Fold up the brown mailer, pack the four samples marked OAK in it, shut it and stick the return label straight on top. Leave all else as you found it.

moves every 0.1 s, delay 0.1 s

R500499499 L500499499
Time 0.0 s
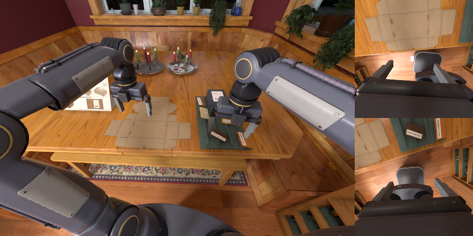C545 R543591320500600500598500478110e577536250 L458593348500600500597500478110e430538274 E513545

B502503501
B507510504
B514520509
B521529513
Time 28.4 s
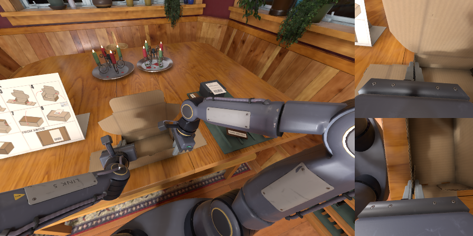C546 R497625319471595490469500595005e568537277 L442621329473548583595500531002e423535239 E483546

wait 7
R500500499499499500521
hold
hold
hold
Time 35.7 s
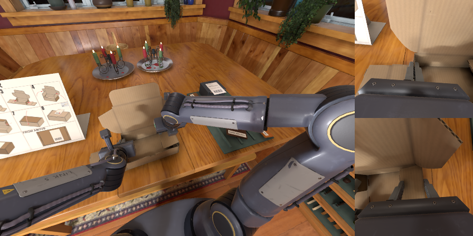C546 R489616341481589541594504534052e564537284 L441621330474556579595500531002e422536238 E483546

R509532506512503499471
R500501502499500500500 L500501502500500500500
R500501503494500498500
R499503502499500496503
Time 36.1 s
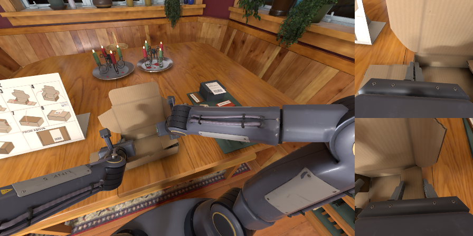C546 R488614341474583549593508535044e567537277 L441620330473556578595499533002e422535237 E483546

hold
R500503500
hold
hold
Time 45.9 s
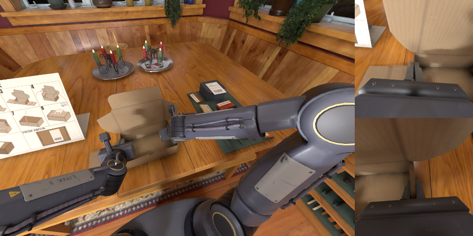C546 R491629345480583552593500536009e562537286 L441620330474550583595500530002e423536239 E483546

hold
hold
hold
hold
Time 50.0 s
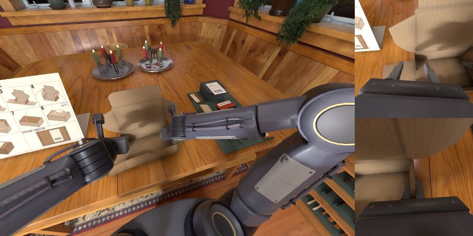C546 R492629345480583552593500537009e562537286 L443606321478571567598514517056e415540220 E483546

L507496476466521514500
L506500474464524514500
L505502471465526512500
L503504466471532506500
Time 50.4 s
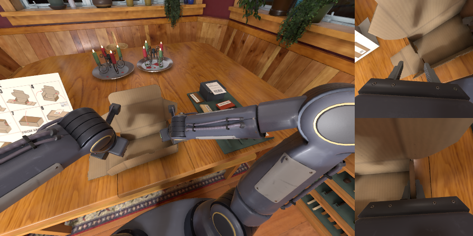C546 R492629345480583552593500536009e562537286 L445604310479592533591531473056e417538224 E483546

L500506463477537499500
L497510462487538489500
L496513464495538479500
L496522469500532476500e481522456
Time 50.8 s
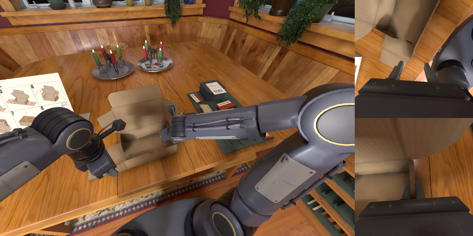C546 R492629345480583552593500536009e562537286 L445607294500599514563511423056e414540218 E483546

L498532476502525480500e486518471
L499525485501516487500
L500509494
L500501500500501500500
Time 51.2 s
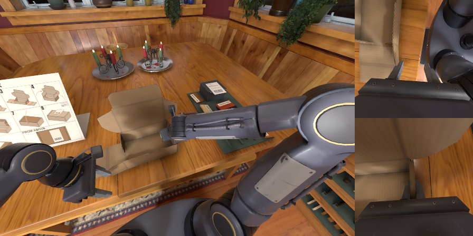C546 R492629345480583552593500537009e562537286 L444617285529595511537500407056e409548204 E483546

hold
hold
L501500500
L501501500
R503506502 L499510503500501500500
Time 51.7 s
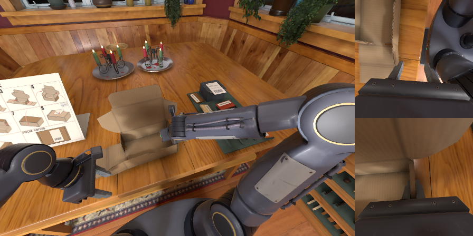C546 R492629345480583552593500537009e562537286 L444617285529595511537500407056e408548204 E483546

R503505503 L497521508
L495519517
L493508526
L496502530
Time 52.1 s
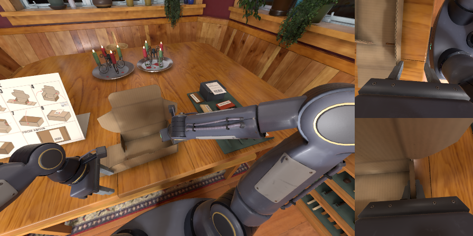C546 R492629345480583552593500536009e562537286 L443624290529595511536500407056e411544210 E483546

L502501530
L512500528
L520500524
R502505502 L524500518
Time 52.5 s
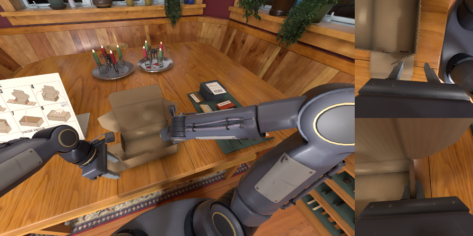C546 R492629345480583552593500536009e562537286 L445624303529595511536500407056e417538224 E483546

L524500513
L520500505
L515500498500501500460
L507499496500501500460
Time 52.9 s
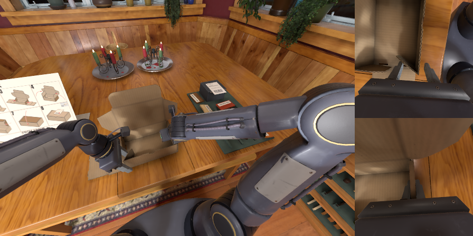C546 R492629345480583552593500536009e562537286 L454625307529595511536500407056e421536231 E483546

L503499498500500500460
L501500499
hold
L500500499500500500460
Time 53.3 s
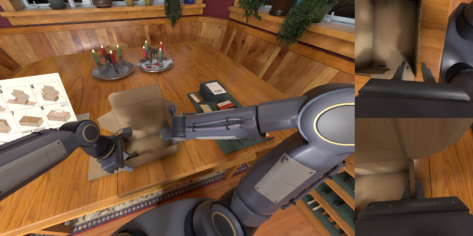C546 R492629345480583552593500537009e562537286 L455624306529595511535500406034e421536231 E483546

hold
hold
hold
hold
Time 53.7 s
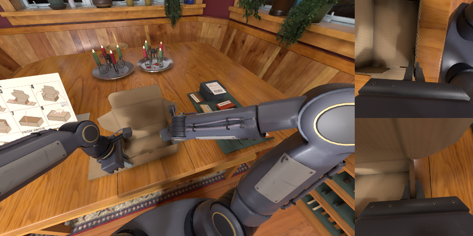C546 R492629345480583552593500536009e562537286 L455624306528595511536500407005e420536231 E483546

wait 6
L501500499499501500521
hold
hold
hold
L500499500500501500500
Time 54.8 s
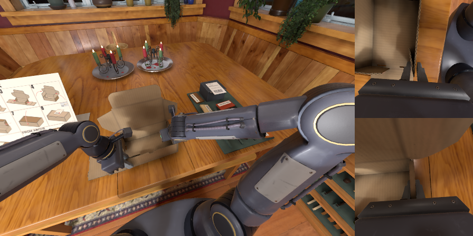C546 R492629345480583552593500537009e562537286 L455625306528595511536500407022e420536231 E483546

hold
L500498501500500500514
L497478501500498500500
L493453501500495499460
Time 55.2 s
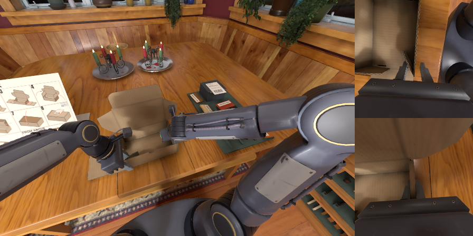C546 R492629345480583552593500537009e562537286 L455624306528595511536500407040e420536231 E483546

L479457500501482499500
L464476501501466499500
L455493500501456499500
L454501500500454499500
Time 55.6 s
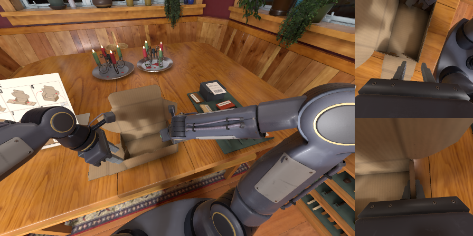C546 R492629345480583552593500537009e562537286 L446609307526595520560500420039e415540220 E483546

L455507500496456500500
L454512499491456501500
L454515498486457502500
L455519497481459501500
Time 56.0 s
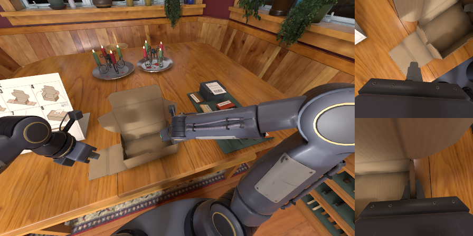C546 R492629345480583552593500537009e562537286 L426611306509596526597497476000e414541214 E483546

L461529497482465500500
L468539498485471500500
L481530498491483501500
L493512499497494501500
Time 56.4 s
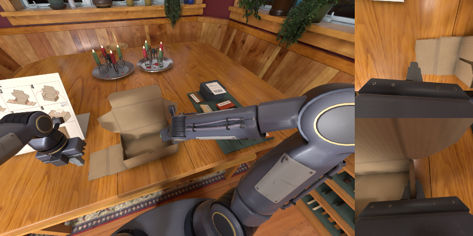C546 R492629345480583552593500537009e562537286 L408624305501600503595498530000e419537231 E483546

hold
hold
hold
hold
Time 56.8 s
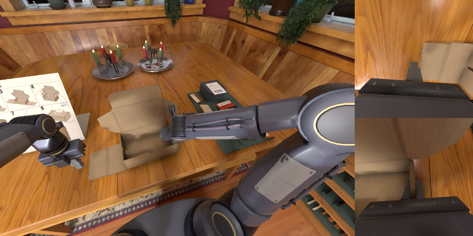C546 R492629345480583552593500537009e562537286 L406627305500600500593500536000e419537234 E483546

hold
hold
L501499501
hold
L501499500
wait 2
L503508500
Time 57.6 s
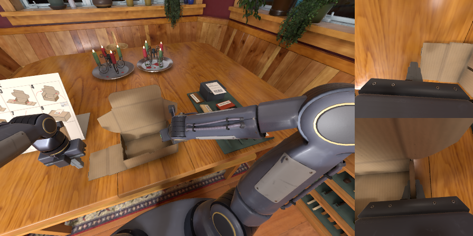C546 R492629345480583552593500537009e562537286 L407626305500600500594500535000e419537234 E483546

L505515501
L504514501
L503509501
L507504502
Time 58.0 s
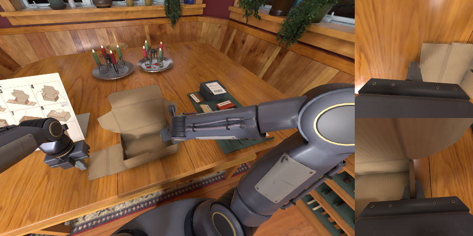C546 R492629345480583552593500537009e562537286 L408631305500600500594500535000e420536237 E483546

L511501504
L510498503
L506493502500500499500
R501505502503500501500 L506486502502500495500
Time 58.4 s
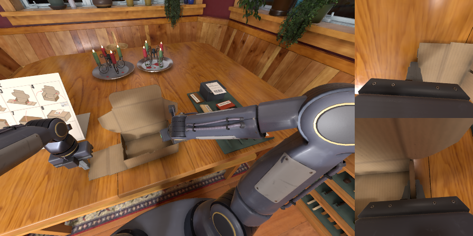C546 R492629345480583552593500537009e563537286 L410632306499600500593501536000e420536238 E483546

L508482503504500491500
L512481505505500486500
L516482507508500482500
L520488511513499478500
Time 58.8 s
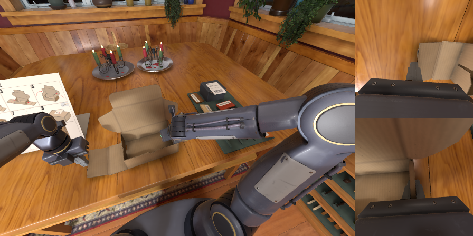C546 R492629345480583552593499536009e562537286 L412625307511599504593489536000e419537234 E483546

L523496515516499476540
L523505517516499474540
L519508516515498472540
L515502512513497474540
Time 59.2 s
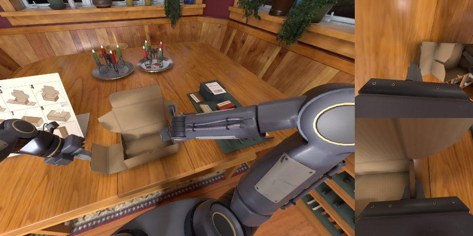C546 R492629345480583552593499536009e562537286 L420622312544587524582451531000e418537232 E483546

L514496509512497477540e498501518
L507495504508498486531e500501511
hold
hold
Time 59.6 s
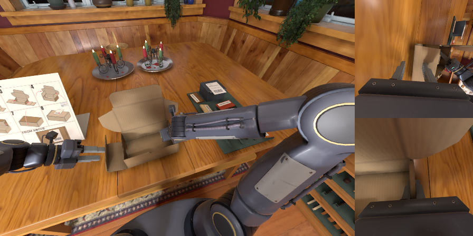C546 R492629345481583552593499535009e562537286 L425622315567564538561424523052e417537240 E483546

L503499501501499499500
L512496505503499495500
L521493509504498492500
L524492511502498496500
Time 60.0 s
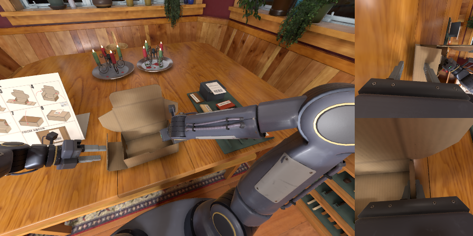C546 R492629345481583552593499536009e562537286 L427621316569560540557421521054e417537240 E483546

L523492511500499505500
L524491511496499515500
L523489511492498523500
L520491511492498528500
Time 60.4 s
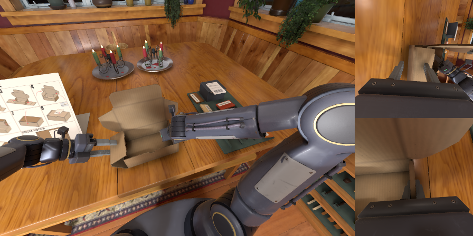C546 R492629345481583552593499536009e562537286 L437618321564565541561424523054e419537235 E483546

L518494511493497531494
L516500510496495532500
L513506508500495531488
L507509506505495530500
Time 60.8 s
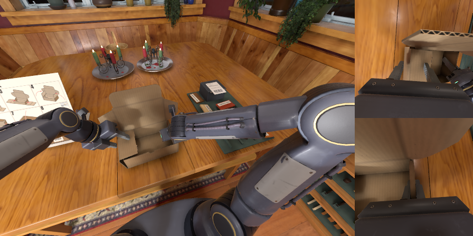C546 R492629345481583552593499536009e562537286 L445615326527590535586461532053e420536232 E483546

L501512505509496526494
L498513503510497522500
L499514503510499517490
L497513501508500510491
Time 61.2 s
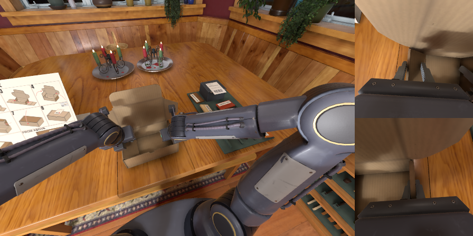C546 R492629345481583552593499536009e562537286 L447619328488588546593495535038e424535236 E483546

L499512501506500503490
L498511500502500499492
L497508498500500499490
L495506498
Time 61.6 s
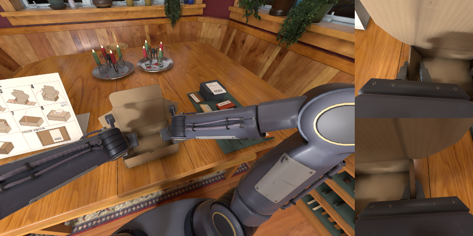C546 R492629345481583552593499536009e562537286 L445623328479582554594501535029e426535237 E483546

L494505498499500499484
L496506498
L497508499499499500492
L497510499499499500492
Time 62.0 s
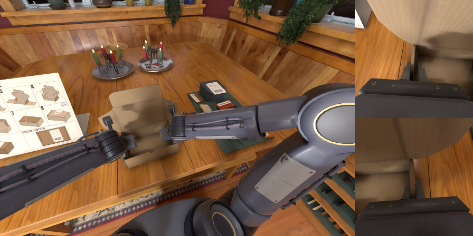C546 R492629345481583552593499536009e562537286 L444624327480582554594500535016e425535237 E483546

L499510499499500499494
L499510500499500500495
hold
hold
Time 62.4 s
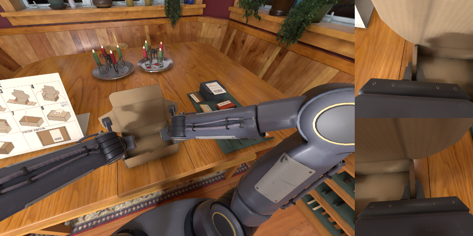C546 R492629345481583552593499536009e562537286 L443625327479581555594500535008e425535237 E483546

hold
hold
L500513500498500499509
L500517500
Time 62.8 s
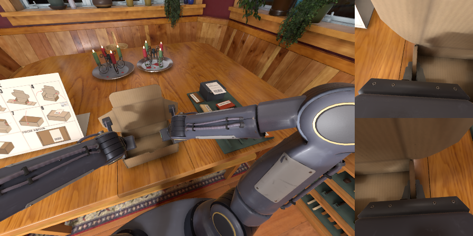C546 R492629345481583552593499536009e562537286 L443624327479581555594500535008e425535237 E483546

L499521499
L498524498
L497516499499499500509
L497514499500500500497
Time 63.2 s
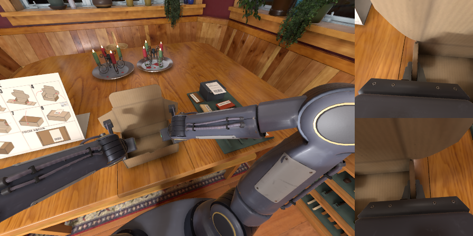C546 R492629345480583552593499536009e562537286 L443628327479582553593500536010e426535239 E483546

L496512499
L496512500
L496512500
hold
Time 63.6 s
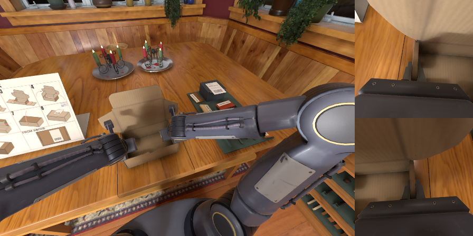C546 R492629345481583552593499536009e562537286 L443629327480583552593500536009e427535239 E483546

hold
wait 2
R499503502503499501521 L496507500502500501521
R499502502 L496503500
L496502500
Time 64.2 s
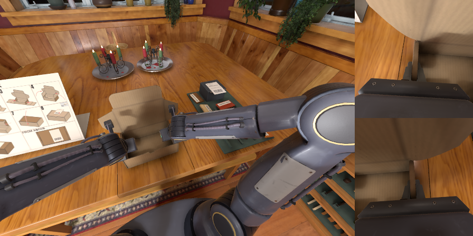C546 R492629345481583552593499536009e562537286 L443629326480583552594500535009e426535239 E483546

hold
R500502501
hold
hold
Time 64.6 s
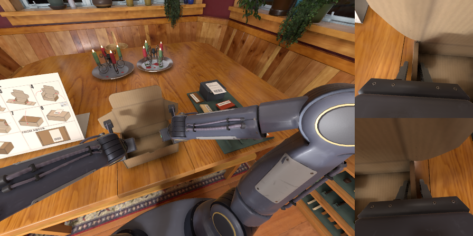C546 R492628345480583553593499537030e562537285 L443628326480583553594500535030e426535238 E483546

hold
R501501501 L496502499e503497501
R501496501e499493502 L496497499e503492501
R500488501e499486502 L496489499e501485501
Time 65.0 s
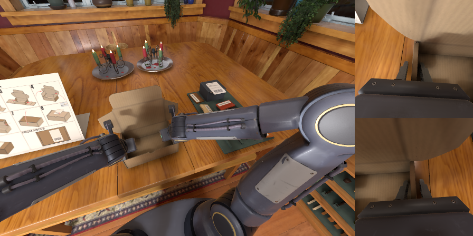C546 R492629345480583553593499537030e562537285 L443629326480583553594500535030e427535238 E483546

R500480500e500480500 L498480499e499480499
R500474499e501478497 L499475499e498479497
R500474499e501479497 L499475499e498480497
R500478499e501479499 L499478499e499480499
